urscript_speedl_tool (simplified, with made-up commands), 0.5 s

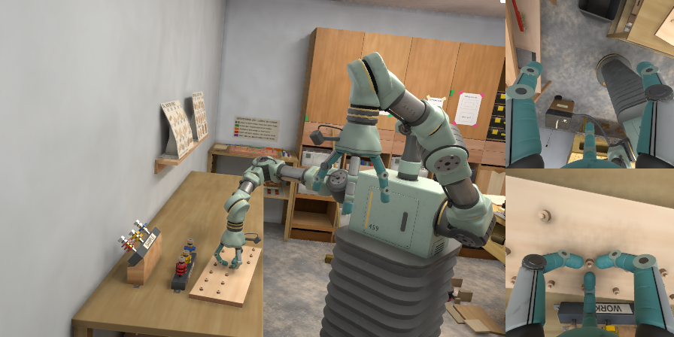R -13 686 1364, 0 100 0, -50 0 -87, 21, tips 0 -19 132, 16 9 132, -16 9 132. L 220 208 769, 0 100 0, -70 0 72, 142, tips 0 82 147, 71 -41 147, -71 -41 147. Base. Camera 711, 2 22 98, 99 -10 0

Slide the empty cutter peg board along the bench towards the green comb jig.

right: speedl(in_tool([0.000, 0.000, 0.010, 0.00, 0.00, 0.00]), a=5)
right: rq_move(219)
right: set_thumb([0.000, 0.001, 0.002])
right: set_index([0.002, 0.001, 0.000])
right: set_middle([0.000, 0.000, 0.000])
left: speedl(in_tool([0.000, 0.000, 0.000, 0.00, 0.00, 0.00]), a=5)
left: rq_move(0)
left: set_thumb([0.000, 0.000, 0.000])
left: set_index([0.000, 0.000, 0.000])
left: set_middle([0.000, 0.000, 0.000])
set_base([0.000, 0.000, 0.000])
